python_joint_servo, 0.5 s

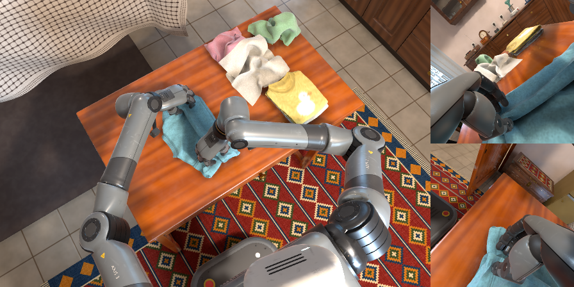R joints 33 52 -39 124 75 -82 -27, 455 -101 798, 0 -21 -98, 1 98 -21, 22, tips 17 28 124, 25 66 125, 6 66 125, -14 66 121. L joints 65 22 -55 63 101 -52 -52, 655 -93 799, 7 -25 -97, -7 97 -25, 21, tips 17 -28 124, 25 -66 125, 6 -66 125, -14 -66 121. Torso joints 542. Base. Camera 143 74 1834, 32 -17 -93, -50 -87 -1
right.servo_j([0.582, 0.906, -0.684, 2.165, 1.312, -1.423, -0.463])
right.gripper.move(0.022)
right.move_thumb(0.017, 0.028, 0.124)
right.move_index(0.025, 0.066, 0.125)
right.move_middle(0.006, 0.066, 0.125)
right.move_ring(-0.014, 0.066, 0.121)
left.servo_j([1.141, 0.391, -0.962, 1.092, 1.755, -0.913, -0.913])
left.gripper.move(0.021)
left.move_thumb(0.017, -0.028, 0.124)
left.move_index(0.025, -0.066, 0.125)
left.move_middle(0.006, -0.066, 0.125)
left.move_ring(-0.014, -0.066, 0.121)
torso.move(0.542)
base.move(0.000, 0.000, 0.000)

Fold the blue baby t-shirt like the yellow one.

right.servo_j([0.522, 0.960, -0.548, 2.221, 1.380, -1.374, -0.389])
right.gripper.move(0.034)
right.move_thumb(0.017, 0.022, 0.124)
right.move_index(0.025, 0.072, 0.125)
right.move_middle(0.006, 0.072, 0.125)
right.move_ring(-0.015, 0.072, 0.121)
left.servo_j([1.195, 0.463, -1.001, 1.209, 1.691, -0.946, -0.685])
left.gripper.move(0.035)
left.move_thumb(0.017, -0.021, 0.124)
left.move_index(0.025, -0.072, 0.125)
left.move_middle(0.006, -0.072, 0.125)
left.move_ring(-0.014, -0.072, 0.121)
